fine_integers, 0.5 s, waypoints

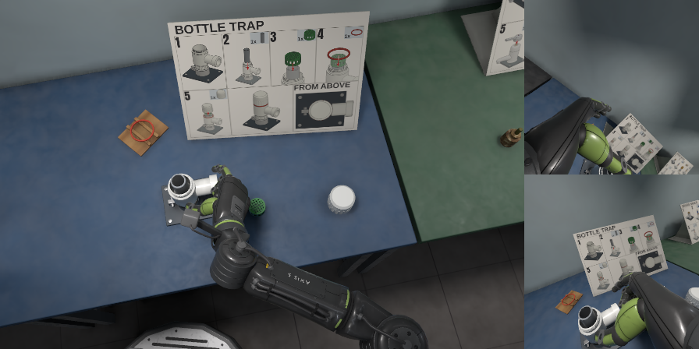R 492 -124 179, 35 63 -69, 89 -46 2, 51, tips 15 1 124, 15 92 125, 6 43 74, -10 41 66, -21 39 60. L 415 172 424, 53 -83 -18, -79 -56 24, 96, tips 15 12 123, 21 -106 124, 4 -106 125, -13 -107 122, -28 -104 102. Base. Camera 206 -273 1096, 33 4 -94, 8 -100 -1
49202,-12371,17899,-22031,-13464,-9536,5149,1503,112,12426,1473,9191,12508,643,4332,7394,-982,4072,6571,-2109,3877,5971,41542,17178,42406,18344,-7252,13330,9600,1506,1196,12310,2111,-10564,12425,395,-10617,12530,-1256,-10691,12154,-2814,-10437,10222,0,0,0

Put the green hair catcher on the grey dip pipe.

48211,-17174,15262,-25220,-9554,-10144,5122,1498,123,12428,1476,9210,12506,644,4314,7315,-986,4079,6572,-2082,3869,5974,41604,17248,42370,18341,-7248,13332,9600,1503,1195,12310,2112,-10562,12425,395,-10616,12531,-1257,-10692,12153,-2815,-10436,10223,7,-3,-2
